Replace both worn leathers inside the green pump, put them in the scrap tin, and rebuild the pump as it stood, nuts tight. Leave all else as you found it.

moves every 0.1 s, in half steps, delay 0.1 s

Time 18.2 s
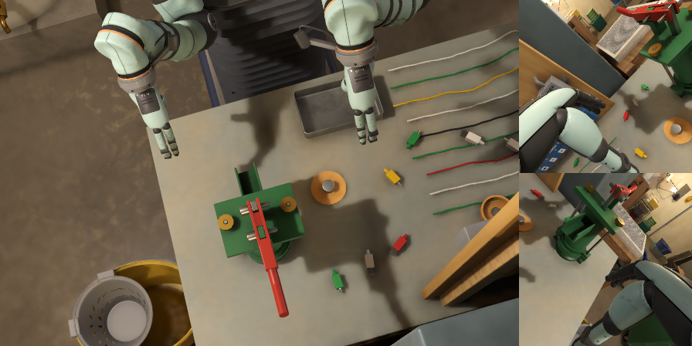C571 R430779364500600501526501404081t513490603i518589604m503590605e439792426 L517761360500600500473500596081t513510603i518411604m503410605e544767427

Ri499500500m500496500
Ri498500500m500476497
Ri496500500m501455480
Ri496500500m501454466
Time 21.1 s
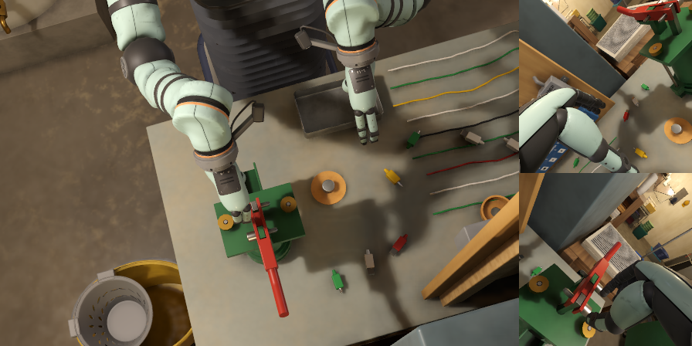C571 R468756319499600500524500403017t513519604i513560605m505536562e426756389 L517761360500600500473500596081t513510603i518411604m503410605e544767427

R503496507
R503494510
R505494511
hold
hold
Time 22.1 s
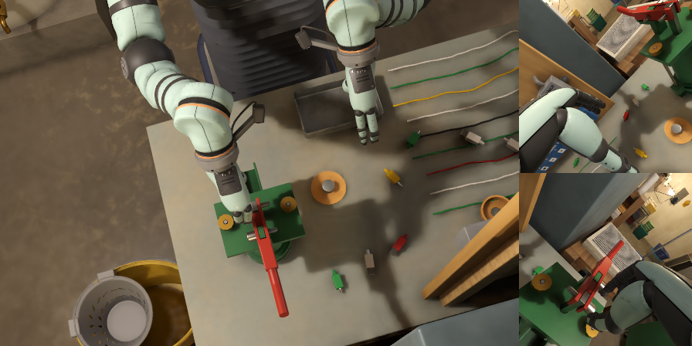C571 R468760320500600501525500403015t513521604i513559605m505536562e425759390 L517761360500600500473500596081t513510603i518411604m503410605e544767427

R501516506t500505500i500495500
R501506506t500504500i500495500
Rt500504500i500495500
Rt500504500i500495500
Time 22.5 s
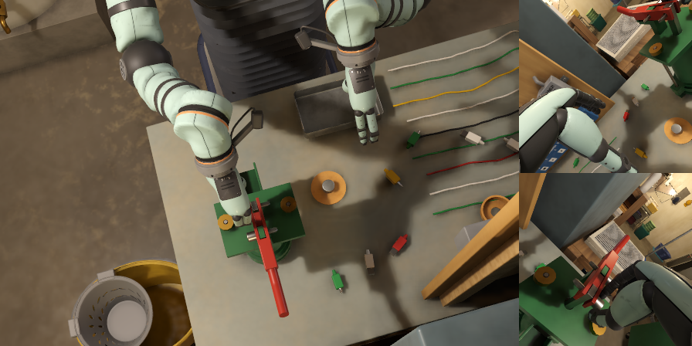C571 R468763320500600500525500403007t513526604i513553605m505536562e424760390 L517761360500600500473500596081t513510603i518411604m503410605e544767427

Rt500504500i500495500
Rt500502499i500497499
Rt500507498i501493498m500500499
Rt501512496i502488496m500500497
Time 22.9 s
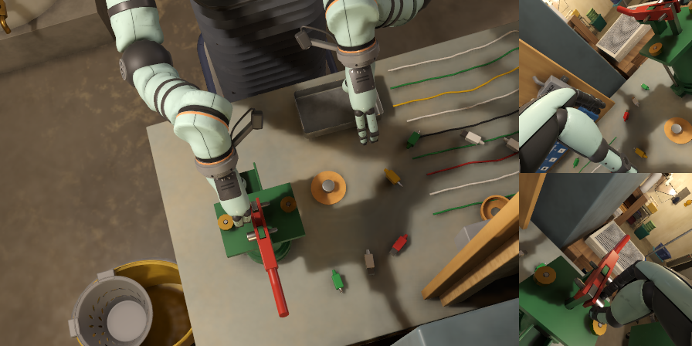C571 R468763320500600501525501403005t513527604i513551605m505536562e424760390 L517761360500600500473500596081t513510603i518411604m503410605e544767427

Rt501513495i502487495
Rt501514495i502487495m500500497
Ri502487495m500500497
hold
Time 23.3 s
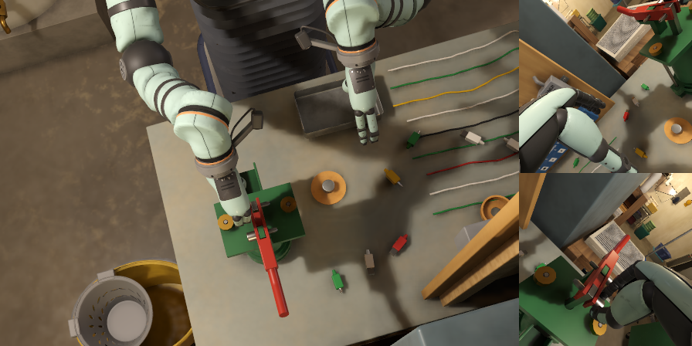C571 R468763320500600501525501403003t513528604i513550605m505537558e424760390 L517761360500600500473500596081t513510603i518411604m503410605e544767427

Rm500500497
R503496507e469482485
Re447468478
R499496504m500500498e443460477
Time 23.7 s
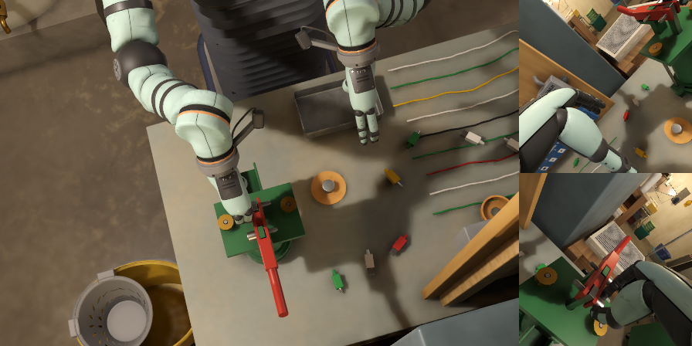C571 R468763320500600500525500403003t512528604i513550605m505537556e419758388 L517761360500600500473500596081t513510603i518411604m503410605e544768427

R499496504498500499500e443452480
Re447448482
Rm500501498e460452487
hold
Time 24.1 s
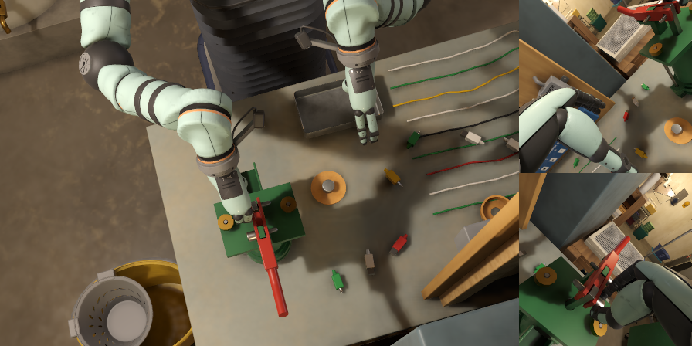C571 R468763320500600499525499403004t512528604i513551605m505537554e408748385 L517761360500600500473500596081t513510603i518411604m503410605e544767427

hold
hold
hold
R483496500
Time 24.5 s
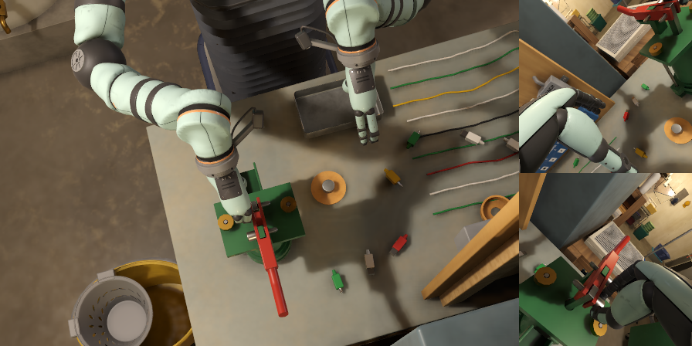C571 R468763320500600500525500403004t512528604i513550605m505538553e407747385 L517761360500600500473500596081t513510603i518411604m503410605e544767427

R465498495
R456498493
R455498495
R452498498
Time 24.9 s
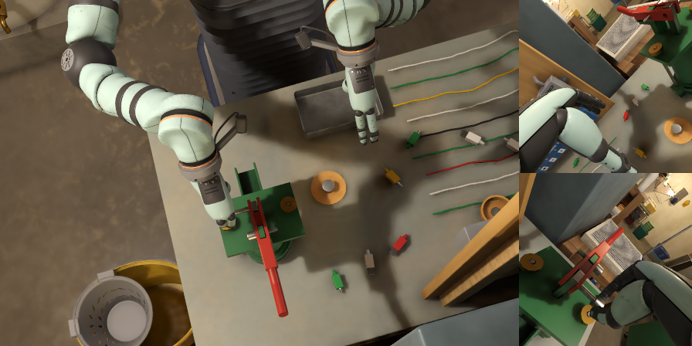C571 R459763317500600500525499403004t512528604i513550605m505538553e401748385 L517761360500600500473500596081t513510603i518411604m503410605e544767427

R449500506
R457508531500500503500
R469518559
R487530584499500504500
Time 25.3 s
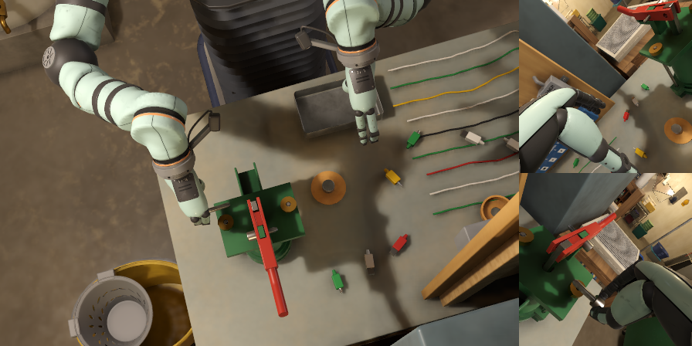C571 R449766325499600499525499403004t512528604i513550605m505538553e390752389 L517761360500600500473500596081t513510603i518411604m503410605e544767427

R502542602500500507500
R510552607
R514558608501500506500
R517564605500500507500
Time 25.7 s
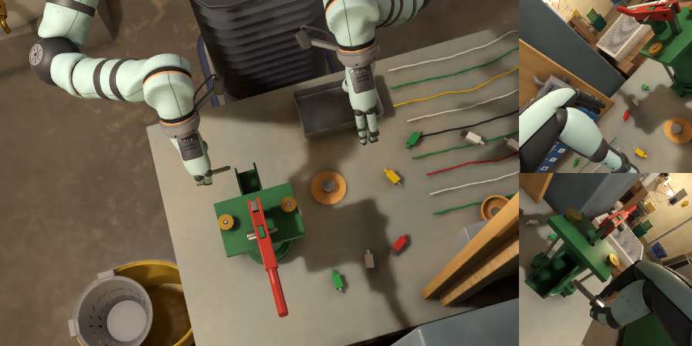C571 R450779348495600497525499403004t512528604i513550605m505538553e382760395 L517761360500600500473500596081t513510603i518411604m503410605e544767427

R521568603501500508500
R521572598t502514496
R522576594501500506500
R520582590500500507500
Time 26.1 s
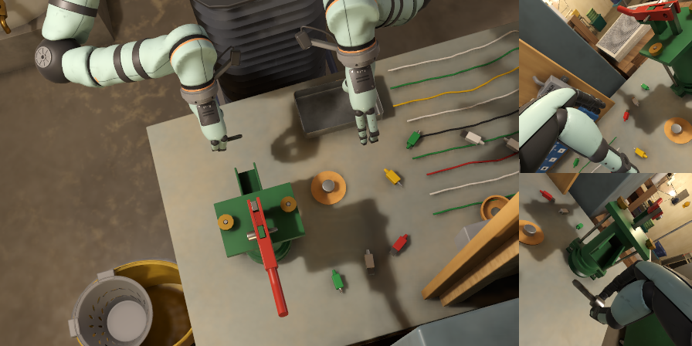C571 R454793365491600497525499403004t512528604i513551605m505538553e381769400 L517761360500600500473500596081t513510603i518411604m503410605e544767427

R518588581500500507500
R515590569
R511588554500500503500
R507572532
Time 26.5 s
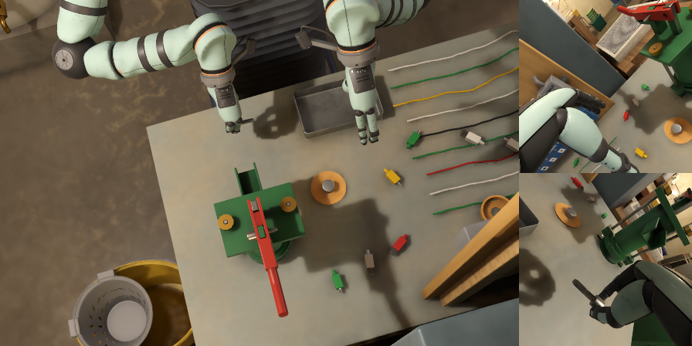C571 R457813380488599497525500403004t513528604i513551605m505538553e383782409 L517761360500600500473500596081t513510603i518411604m503410605e544767427

R504554515
R503540507e490496500
R502528504t502510497i502490497
R500516503t501503499i501497499
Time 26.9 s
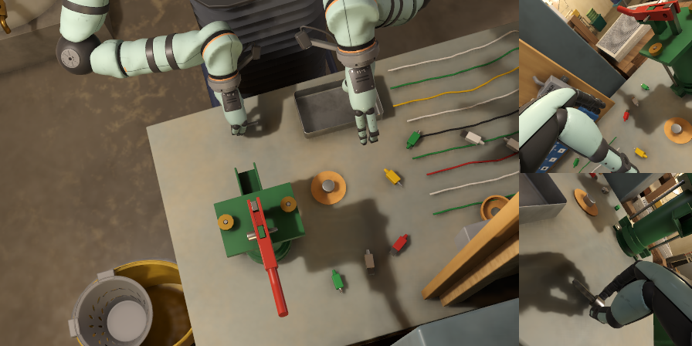C571 R457823381487599497525500403004t513528604i513551605m505538553e383784411 L517761360500600500473500596081t513510603i518411604m503410605e544767427

Rt500499500i500501500
hold
R502498504t500498500i500502500
Rt500498500i500502500
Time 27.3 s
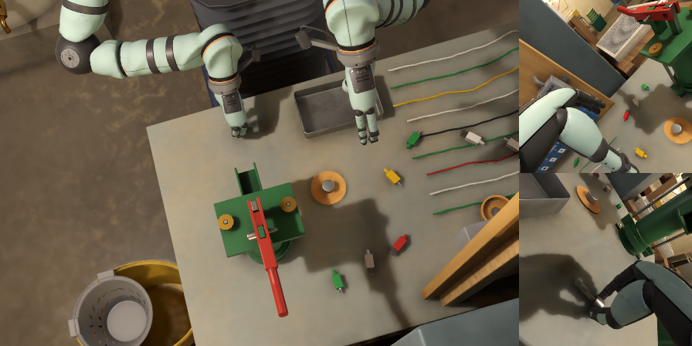C571 R457824381488599497525500403007t513526604i513553605m505538553e382784412 L517761360500600500473500596081t513510603i518411604m503410605e544767427

Rt500494500i500506500m500500501
Rt500494500m500501503
Rm500498506
Rm500498506
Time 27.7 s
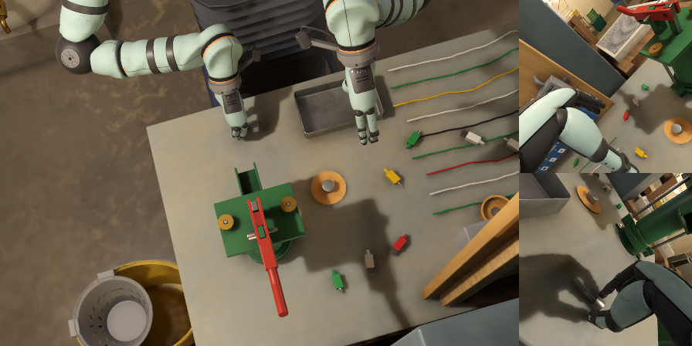C571 R457824381488599497525500403015t513520604i513558605m505537557e382784412 L517761360500600500473500596081t513510603i518411604m503410605e544767427

R502498501i500501500m500499506
hold
Rm500500502
Rm500500501
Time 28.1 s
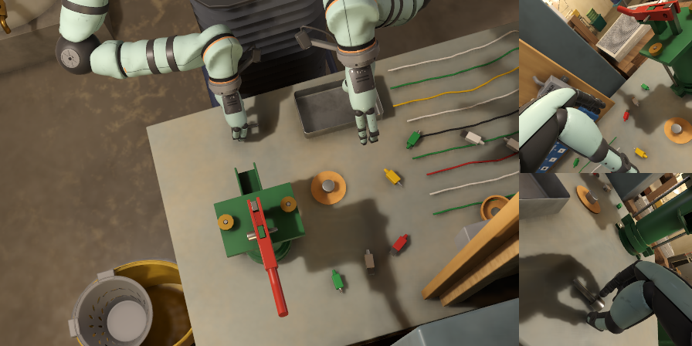C571 R457824381488599497525500403016t513520604i513559605m505536562e382784412 L517761360500600500473500596081t513510603i518411604m503410605e544767427

Rm500500501
R502484504
R502458504
R504442505
R504442505
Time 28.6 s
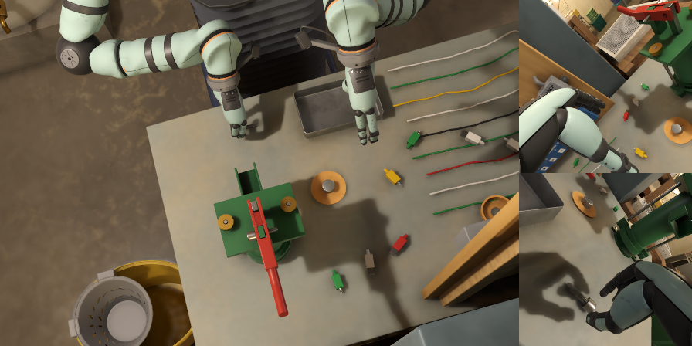C571 R457817381488599497526500403016t513520604i513559605m505536562e383783411 L517761360500600500473500596081t513510603i518411604m503410605e544767427

R502456504499500502500
R502478501e498486486
hold
hold
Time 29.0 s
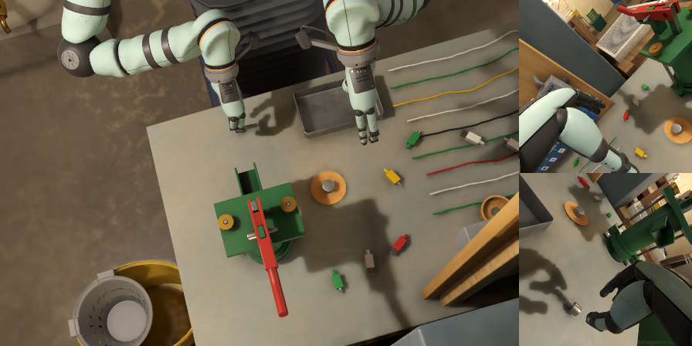C571 R457811381487599496526500403016t513520604i513559605m505536562e384782409 L517761360500600500473500596081t513510603i518411604m503410605e544768427

hold
B503497500
B511489500
B522478499
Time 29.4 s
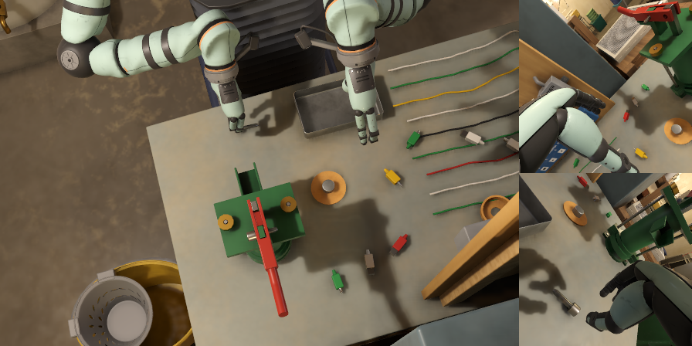C571 R456811380487599496526499403016t513520604i513559605m505536562e383782407 L516760359500600500473500596081t513510603i518411604m503410605e542767425

B531469499
B536464499
B536464499
L502496504 B531468499
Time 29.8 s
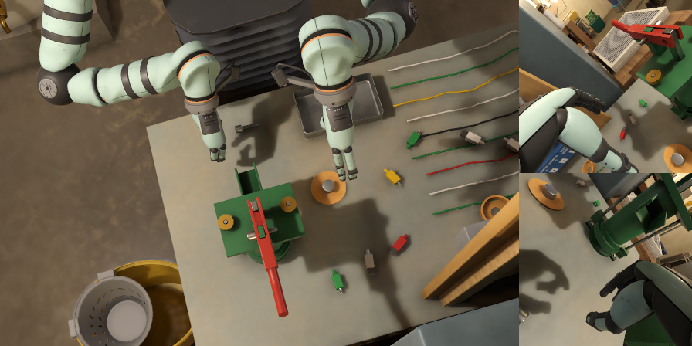C571 R444812358487599497525500403016t513520604i513559605m505536562e372782389 L503761338500600500473500596081t513510603i518411604m503410605e532767406

B523477500
B512488500
hold
hold
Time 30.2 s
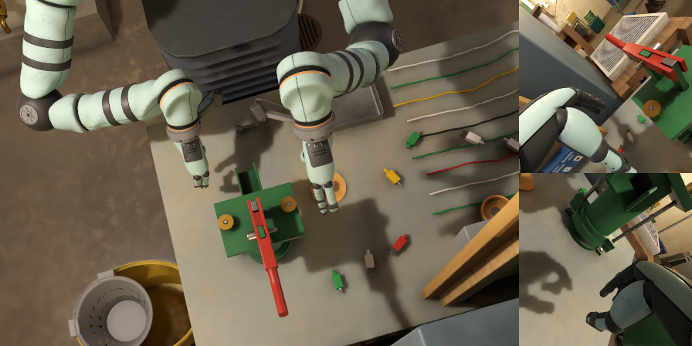C571 R441812353487599497525500403016t513520604i513559605m505536562e367782381 L500761332500600500473500596081t513510603i518411604m503410605e527767398

hold
hold
hold
hold
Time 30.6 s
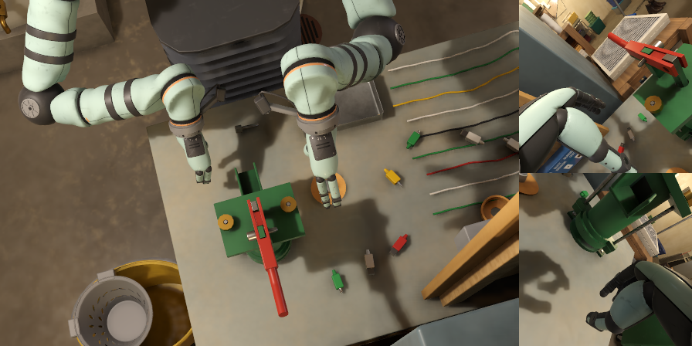C571 R441812353487599497525500403016t513520604i513559605m505536562e367781381 L500761332500600500473500596081t513510603i518411604m503410605e527767398

hold
hold
hold
hold
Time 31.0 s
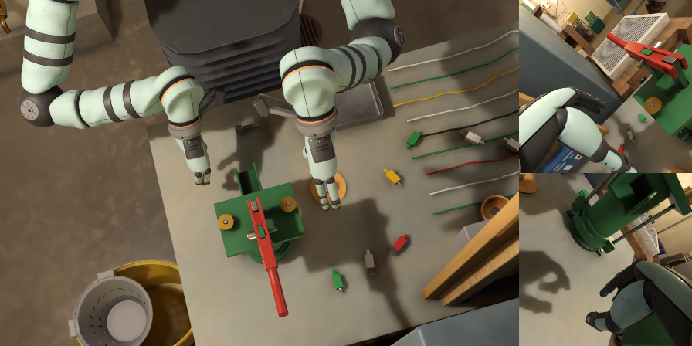C571 R441811353487599496525500403016t513520604i513559605m505536562e367782381 L500761332500600500473500596081t513510603i518411604m503410605e527767398

hold
Li501500500
Li502500500m501500500
Lm502500500
hold
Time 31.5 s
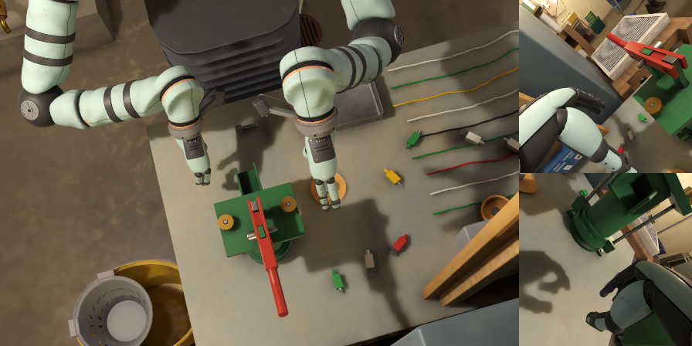C571 R441811353487599496525500403016t513520604i513559605m505536562e367782381 L500761332500600500473500596081t513510603i520411604m505411605e527767398

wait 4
Rt500498500i500503500m500500501
Rt500491501i501511501m499502513
Rt500480501i502519501m498512531
Rt500474499i505523500m499537540
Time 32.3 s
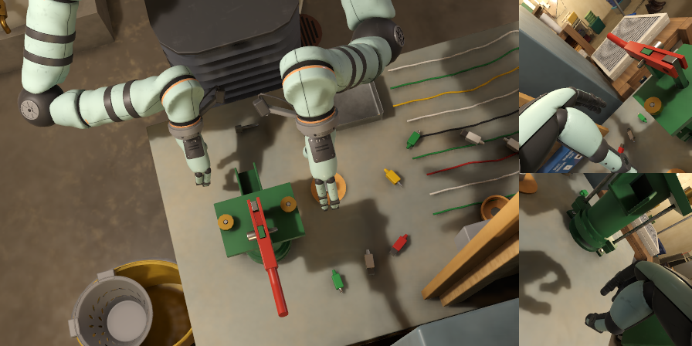C571 R441812353487599496525500403029t513512605i514569607m505537575e367782381 L500761332500600500473500596081t513510603i520411604m505411605e527767398

Rt500477498i505520498m501547530
Ri505512497m502542514
Rm502525502
hold
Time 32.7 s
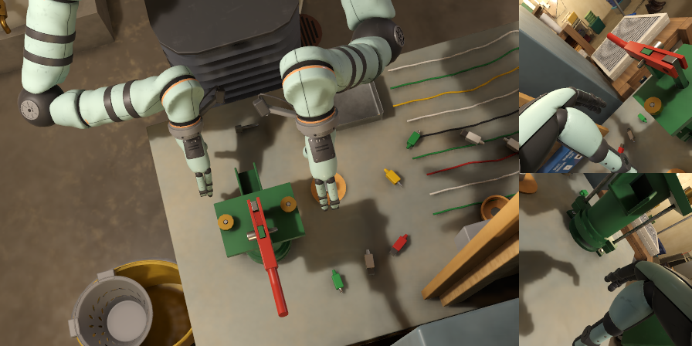C571 R441812353487599496525500403081t512490603i519586605m506587605e367782381 L500761332500600500473500596081t513510603i520411604m505411605e527767398

hold
hold
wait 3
Rt500510501i500496500m500494500 L493494500500514500500t500495501i500508501m500506500
Rt500516501i500491500m500488500 L488494496500528500500t500489501i500514501m500511500
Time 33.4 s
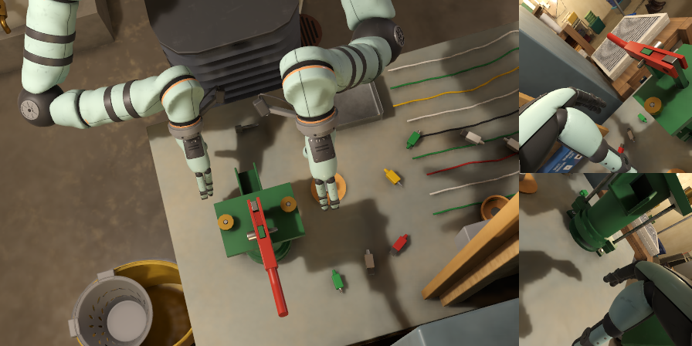C571 R441812353487599496525500403081t513491604i520585606m506589605e367782381 L499761332500600500477500597081t513510604i520413605m505411605e527766398

Rt500515501i500491499m500488500 L488494496500542500500t500489501i500514501m500512500
Rt500512500m500488500 L488492496500552500500t500487500i500511500m500512500
Rt500513500i501494499m500488500 L488492496499556502500t500489500i500511500m500512500
R500494500t500507500i501490500m500488500 L488492496499556502500t500488500i500511500m500512500
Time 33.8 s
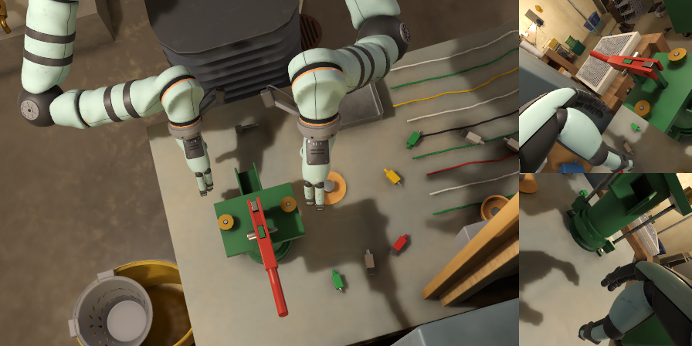C571 R441811353487599496525500403054t513508604i520575605m506573605e367781381 L497760330500600500514500599055t513495605i520429606m505426605e531765398

R498478486t500506500i500488500m500489500 L489492495499556502500t500497500i500502500m500505500
R495458469t500504500i500495500m500495500 L486492495500558500500t501484498i500506499m500507499e491492491
R490434451i500496500m500497500 L486494495500558500500t500499500i500503500m500502500e487490491
R488412438500502500500t500501500i500499500 L486494495500556500500t500496500m500504500e486484488
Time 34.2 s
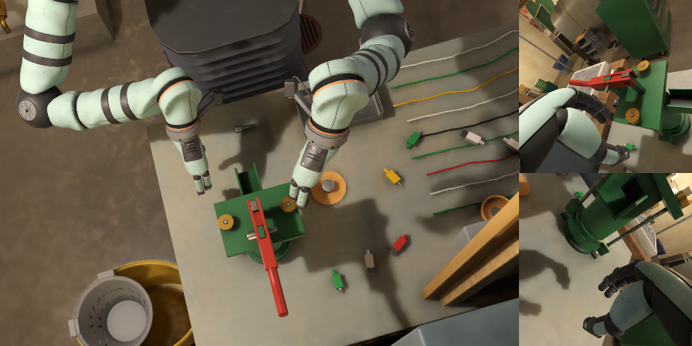C571 R440806348487599497525500403038t513514604i520565605m506564605e367777377 L494759329500600500550500587038t513485604i520435605m505434605e530763397

R496400433500510497500t500504499i500496499m500496499 L488492496500556500500t500488498i500507499m500507499e486478485
R504396435499518494500t500501500i500499500m500499500 L488494496499556502500t503468489i499516496m499516495
R520396436500528493500t500506500i500497500m500497500 L488494496499556502500t500496500i500502500m500502500
R534396438500538490500t500499501i500500501m500501501e559416441 L488494496500556500500t499510502i500494501m500496501
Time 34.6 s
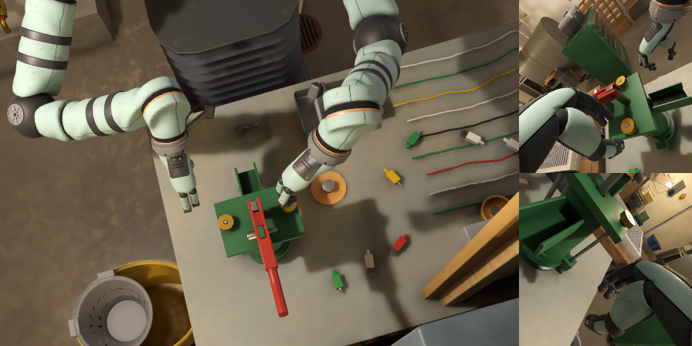C571 R441782331491600499512500401033t513517604i520562605m506562605e373764366 L491758327500600500585500553005t515465600i519448603m505446602e527757394

R549400444500542490500t500499500e561388441 L489494495500556500500i501490502
R561410452500540490500i500501500e567376450 L488494496500556500500
R564434462497534490500m500501500e571408469 L488496499500556500500e481442479
R560462474497526493500 L488498499498554499500e482436480
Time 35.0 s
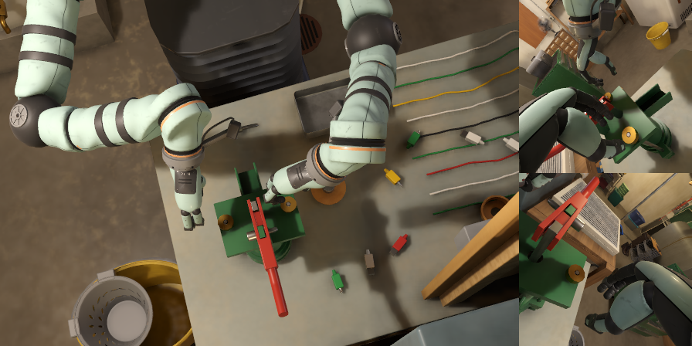C571 R453764320497600500482500402034t513516604i520562605m506562606e387740356 L488758326500600501599500513033t512483604i520438605m505438605e522747389

R544496487499516494500 L491502499498546499500e479442485
R524520497 L493508500500534500500e478454489
R509518501 L494504501500518500500
R502506504498500499500
